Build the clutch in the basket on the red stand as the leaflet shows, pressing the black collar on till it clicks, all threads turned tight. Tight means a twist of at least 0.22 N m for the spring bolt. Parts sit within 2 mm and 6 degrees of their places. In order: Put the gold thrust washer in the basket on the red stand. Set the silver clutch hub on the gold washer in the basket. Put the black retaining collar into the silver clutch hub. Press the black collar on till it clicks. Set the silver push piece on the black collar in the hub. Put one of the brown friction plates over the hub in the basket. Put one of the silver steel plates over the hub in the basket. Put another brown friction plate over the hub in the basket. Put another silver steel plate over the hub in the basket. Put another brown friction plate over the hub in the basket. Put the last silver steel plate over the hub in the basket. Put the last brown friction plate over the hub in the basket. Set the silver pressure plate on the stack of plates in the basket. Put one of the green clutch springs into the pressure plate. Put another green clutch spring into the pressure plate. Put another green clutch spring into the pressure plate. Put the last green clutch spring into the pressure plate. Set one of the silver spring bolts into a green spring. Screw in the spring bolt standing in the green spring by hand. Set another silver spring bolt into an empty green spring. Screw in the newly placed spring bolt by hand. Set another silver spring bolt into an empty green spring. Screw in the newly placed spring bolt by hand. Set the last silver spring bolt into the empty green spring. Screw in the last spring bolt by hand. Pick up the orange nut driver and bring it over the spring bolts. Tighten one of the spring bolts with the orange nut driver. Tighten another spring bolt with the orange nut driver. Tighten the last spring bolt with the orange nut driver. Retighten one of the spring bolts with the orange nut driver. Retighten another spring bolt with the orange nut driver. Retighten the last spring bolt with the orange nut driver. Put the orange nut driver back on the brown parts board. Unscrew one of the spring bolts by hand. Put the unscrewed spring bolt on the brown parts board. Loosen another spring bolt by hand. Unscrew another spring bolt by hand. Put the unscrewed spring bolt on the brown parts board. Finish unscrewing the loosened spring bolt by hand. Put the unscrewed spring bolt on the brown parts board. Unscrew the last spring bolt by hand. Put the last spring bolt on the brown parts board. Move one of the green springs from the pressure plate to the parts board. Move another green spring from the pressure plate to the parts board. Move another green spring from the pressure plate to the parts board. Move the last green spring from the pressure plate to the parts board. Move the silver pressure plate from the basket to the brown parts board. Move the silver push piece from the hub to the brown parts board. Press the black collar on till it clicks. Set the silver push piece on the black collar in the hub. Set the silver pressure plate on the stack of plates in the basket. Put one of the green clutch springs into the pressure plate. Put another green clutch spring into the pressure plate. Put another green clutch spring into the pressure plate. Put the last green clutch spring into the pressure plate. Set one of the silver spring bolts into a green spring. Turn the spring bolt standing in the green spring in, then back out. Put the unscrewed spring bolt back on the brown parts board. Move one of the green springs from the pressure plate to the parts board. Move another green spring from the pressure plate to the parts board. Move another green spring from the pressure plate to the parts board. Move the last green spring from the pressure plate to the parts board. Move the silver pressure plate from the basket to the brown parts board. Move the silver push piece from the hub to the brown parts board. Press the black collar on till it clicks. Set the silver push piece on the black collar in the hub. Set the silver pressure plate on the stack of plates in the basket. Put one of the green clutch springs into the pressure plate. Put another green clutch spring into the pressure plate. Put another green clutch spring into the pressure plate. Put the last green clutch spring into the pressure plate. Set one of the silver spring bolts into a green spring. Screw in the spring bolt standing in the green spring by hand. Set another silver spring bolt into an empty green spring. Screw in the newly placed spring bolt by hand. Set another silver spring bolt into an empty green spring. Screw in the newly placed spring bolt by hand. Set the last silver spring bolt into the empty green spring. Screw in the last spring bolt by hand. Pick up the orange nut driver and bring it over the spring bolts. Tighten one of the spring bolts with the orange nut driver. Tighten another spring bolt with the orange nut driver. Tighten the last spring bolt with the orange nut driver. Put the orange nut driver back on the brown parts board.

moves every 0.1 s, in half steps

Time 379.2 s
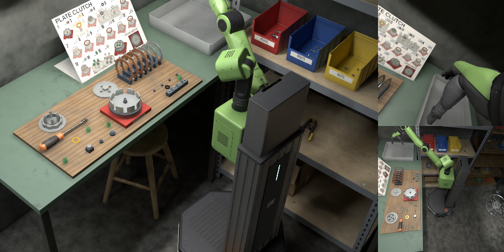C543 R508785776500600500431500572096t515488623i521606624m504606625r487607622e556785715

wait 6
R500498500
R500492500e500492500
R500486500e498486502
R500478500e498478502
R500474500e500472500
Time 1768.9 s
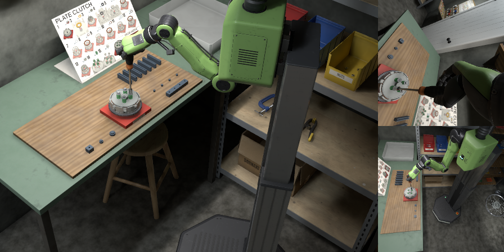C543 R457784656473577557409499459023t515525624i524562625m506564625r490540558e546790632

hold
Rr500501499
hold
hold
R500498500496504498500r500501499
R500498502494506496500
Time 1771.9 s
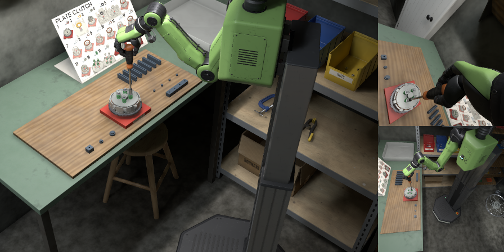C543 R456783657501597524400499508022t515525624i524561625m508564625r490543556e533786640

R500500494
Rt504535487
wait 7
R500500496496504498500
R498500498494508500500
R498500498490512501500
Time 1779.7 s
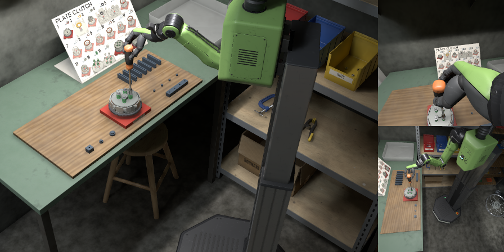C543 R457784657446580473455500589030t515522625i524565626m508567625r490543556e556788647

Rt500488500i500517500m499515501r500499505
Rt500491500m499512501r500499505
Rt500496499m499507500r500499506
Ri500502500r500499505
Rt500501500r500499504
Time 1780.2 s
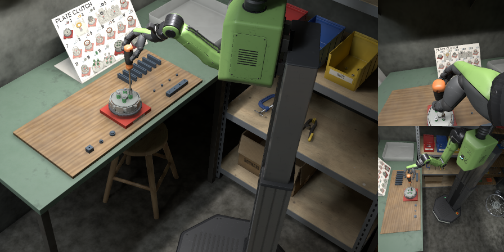C543 R457784657446580473455500589053t515513624i524581626m507581625r490541564e556788646

hold
R500500500502498498500r500500501
R498500500504496494500
R496498498507494488500
R496496498511488481500
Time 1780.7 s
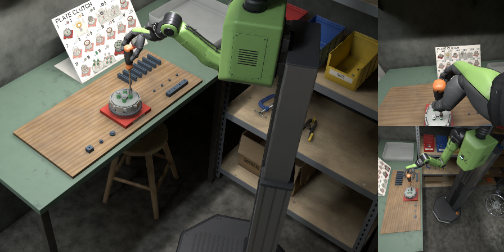C543 R457784657452584474452500588052t515513624i524581626m507581625r490540566e553788646

R496496496515484475500
R494496496517478473500
R494498496517476475500
R496498498517474477500
R498498498519472479500
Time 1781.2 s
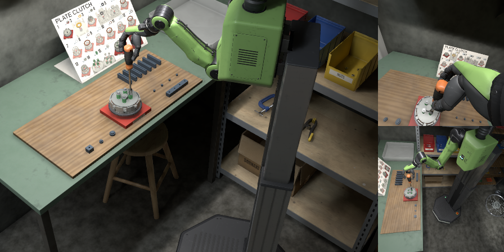C543 R457784657476595480435499576052t515513624i524581626m507581625r490540566e541787645

R498496496519470481500
R498498494517470481500
R496498496517470483500
R496500496519468485500
R498498496519466487500
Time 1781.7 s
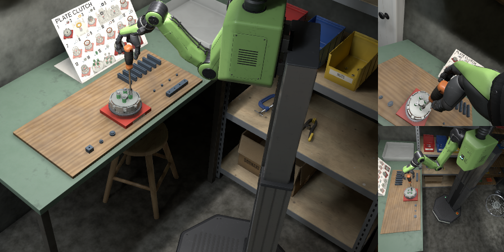C543 R457783656495600493417500555052t515513624i524581626m507581625r490540566e534785644

R498500496519466489500
R498500496520468491500
R498500494520468493500
R498498494520466493500
R500500496520466493500
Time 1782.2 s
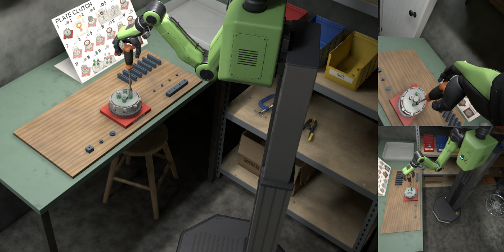C543 R456783656502599510404499528052t515513624i524581626m507581625r490540566e532785642

R500500496520468495500
R502502496520468497500
R502500494522466499500
R502500494522466499500
R502500496522468501500
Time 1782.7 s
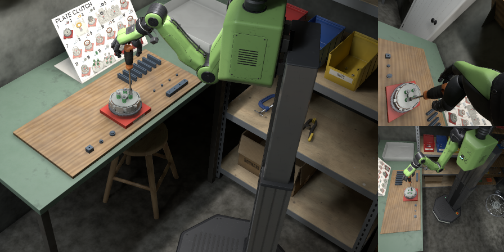C543 R457783656499596529400499499052t515513624i524581626m507581625r490540566e533786639

R502502496524470501500
R504504496524470503500
R502502496524470505500
R504502496526470507500
R504502496526472507500
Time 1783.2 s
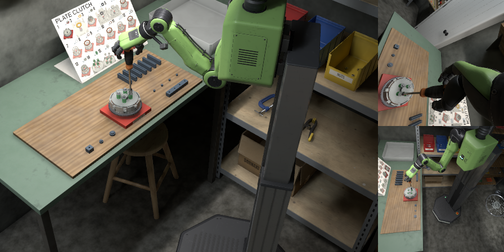C543 R457783656485586548404499472052t515513624i524581626m507581625r490540566e539788635

R504504496525476509500
R504502496521480509500
R502502498514486505500
R502500498508492504500
hold
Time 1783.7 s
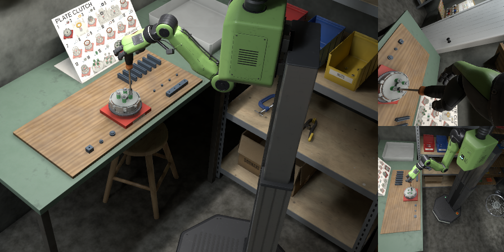C543 R457784655474578557409499459052t515513624i524581626m507581625r490540566e545790632

R500500500
R498500500500500500500
hold
R500500500
hold
hold
hold
R500500502
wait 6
Rt500505500i500495499m500495500
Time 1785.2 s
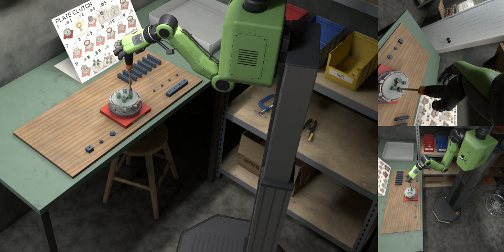C543 R457784656474578557409499459052t515513624i524581626m507581625r490540566e546790632

hold
Rt500505500i500495500m500495500
Rt500504500i500496500m500495500
Rt500504500i500496500m500496500
Rt500504500i500495500m500495500
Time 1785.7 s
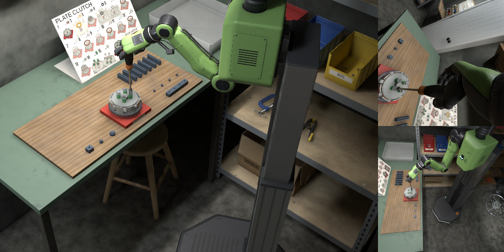C543 R457784656474578557409499459038t515520624i524573625m507573625r490540566e546790632

Rt500504500i500496500m500496500
Rt500504500i500496500m500496500
Rt500504500i500495500m500495500
Rt499500500m499500500
Rt500499500i500495500m500501500
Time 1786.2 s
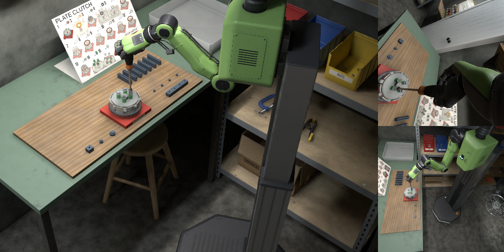C543 R457784656474578557409499459030t515522625i524567625m506569625r490540566e546790632

Rt501509498i499498499m500496499
Rt502524493i498492497m500489496r500500498
Rt503529490i498489496m499487495r500500497
Rt502526492
Ri498487496m499487495r500500497
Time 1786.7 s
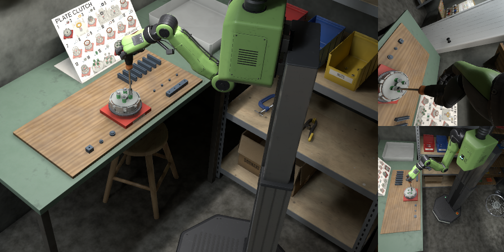C543 R457784656474578557409499459026t515526624i524567625m506567625r490540563e546790632

Rt502526492r500500497
Rt502527491i498486496
Rm500486495r500500497
Rt503528491
Rt503528490i498485496r500501497
R502498502t503529490m500485494
Rt503530489i498485495
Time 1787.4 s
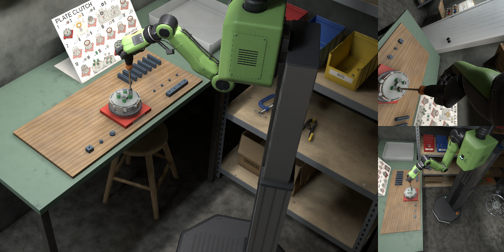C543 R457784656474578557409499459026t515526624i523567625m506567625r490541557e546790632

Ri498484495r500501499
R500498500500500500500t503531488m499484493
Rt503532488r500501499
Rt503533487i498483494m499483493
R500498500498502498500
R498498500494506496500t503534486
R498498502488510497500
R498498502486514495500
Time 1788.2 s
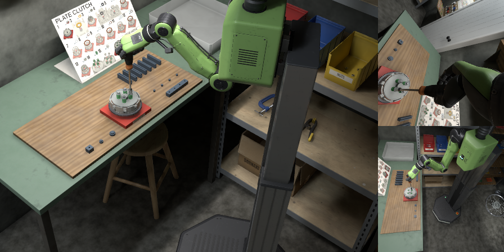C543 R457784656477581555407499463025t515526624i523567625m506567625r490543556e544790633

R498496502484516495500
R498496502484516495500
R498496502484516495500
R498498502484516495500
R498498502484518495500
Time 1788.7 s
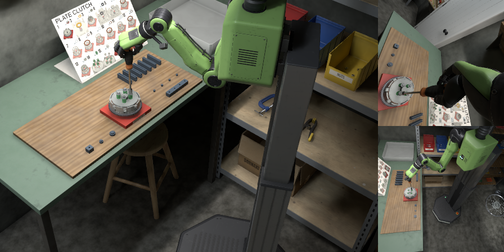C543 R457784656488588545403499477025t515526624i523567625m506567625r490543556e538788636

R498498500484518497500
R498498500484518499500
R498498500486518499500
R498498500486518497500
R498498500484518499500
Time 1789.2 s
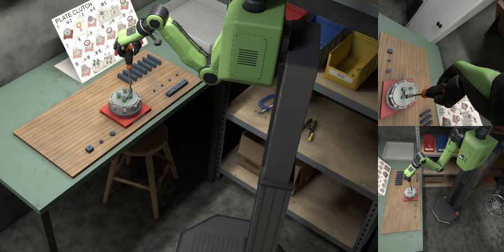C543 R457783657497594534400499493025t515526624i523566625m506567624r490543556e534787638

R498498500484520499500
R498498500486518501500
R498498498488514501500
R498498498492512500500
hold
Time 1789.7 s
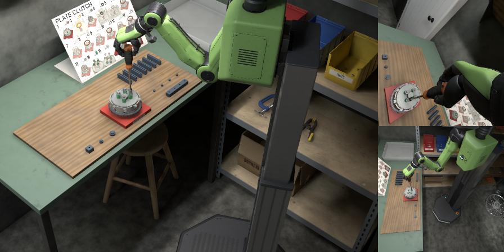C543 R456783657501597525400499507025t515526624i523566625m506567624r490543556e533786640

R500500496498502500500
hold
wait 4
R500500494
hold
hold
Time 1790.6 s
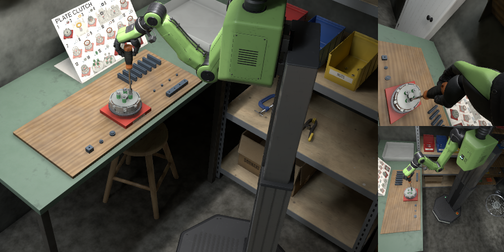C543 R456783657501597524400499508025t514526624i523566625m506566624r490543556e533786640

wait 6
R498500496496504500500
R498500496494508500500
R498500498490512501500
R500500498488516501500
R500500498488518501500
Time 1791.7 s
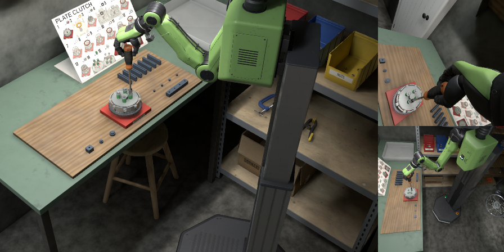C543 R456783657502598519401499516025t514526624i523566625m506566624r490543556e532785641

R500500498488518503500
R498500498488518503500
R500500498488518503500
R500500498488518503500
R500500498490516503500
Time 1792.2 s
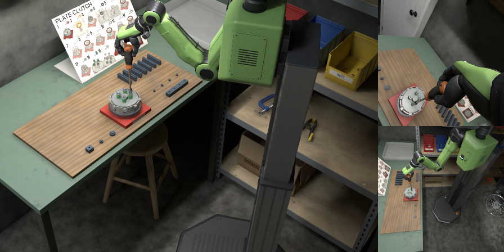C543 R456783657502600508405499531025t514526624i523566625m506566624r490543556e532785642

R498500498492514502500
R498500498492510502500
R500500498496506502500
R500500496
hold
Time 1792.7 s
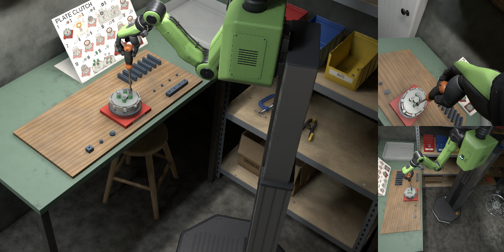C543 R457783657501600504408499538025t514526624i523566625m506566624r490543556e532785643

Ri498482494m500485495
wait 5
R498500494
hold
hold
hold
R498500496496504500500
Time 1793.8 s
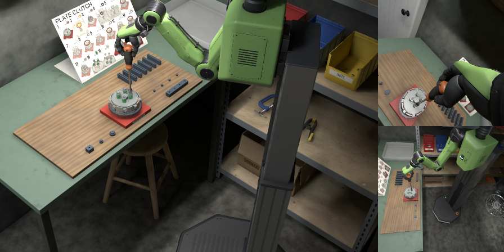C543 R456783657501600504408499538025t514526624i524566625m506566624r490543556e532785643

R500500496494508502500
R500500498492512502500
R500500498490516505500
R500500498488518505500
R500500498488518507500
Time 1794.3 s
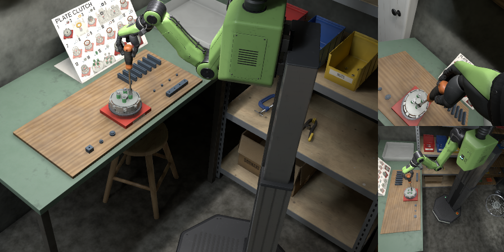C543 R456783657498600497412499548025t513526624i524566625m506566624r490543556e533785643

R500500498488518507500
R500500498488518507500t506534486
R500500496488518507500
R500500496490516507500
R500500496492514506500
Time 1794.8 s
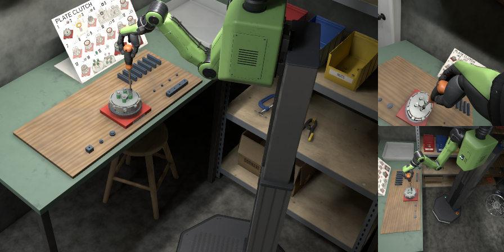C543 R456783657491599489421499561025t513526624i524566625m506566624r490543556e535785644

R500500496492510504500
R500500496
R500500496498502502500
Rt507534486i497482493
hold
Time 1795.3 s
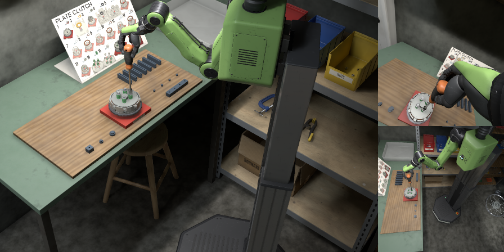C543 R457783657488599487424499565025t513526624i524566625m506566624r490543556e536786645

hold
hold
R498500496496504502500
R498500496492510504500
R500502496490514509500
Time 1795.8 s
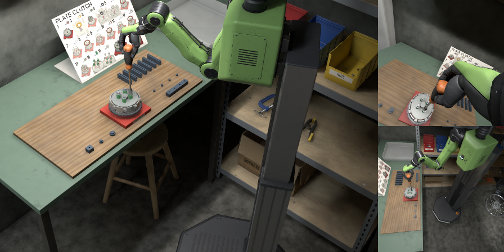C543 R457783657487598486426500567025t514526624i524566625m506566624r490543556e536786645

R502502496489516511500
R502502496489518513500
R502502498487520513500
R502502498487518513500
R502502498487518515500
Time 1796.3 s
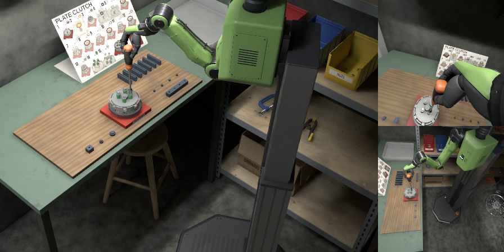C543 R457783657474594480437500578025t514526624i524566625m506566624r490543556e541787646

R502502496487516517500
R502502496487516517500
R502502496487514517500
R500502498487514519500t508534486m499486495
R502504498489514519500
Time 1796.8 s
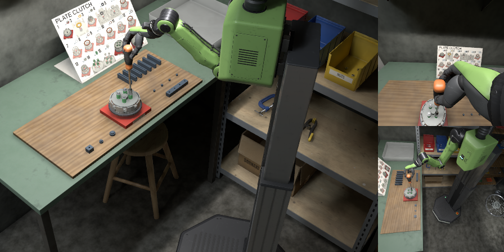C543 R457783657458587475449500586025t514526624i524566625m506566624r490543556e549788646

R502504498489512519500
R502502496491508517500
R500502496491506515500
R500502496494504508500
hold
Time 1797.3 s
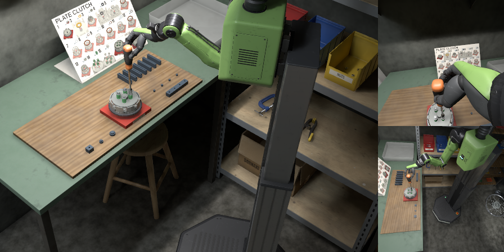C543 R457784657446580473455500589025t515526624i524566625m505566624r490543556e556788647

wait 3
Rt503518495i499490497m500493498
Rt500499500i500499500m500499500
Rt500498500i500501500m500501500
R498500496t500498500i500503500m500503500
Rt500498500i500504500m500505501
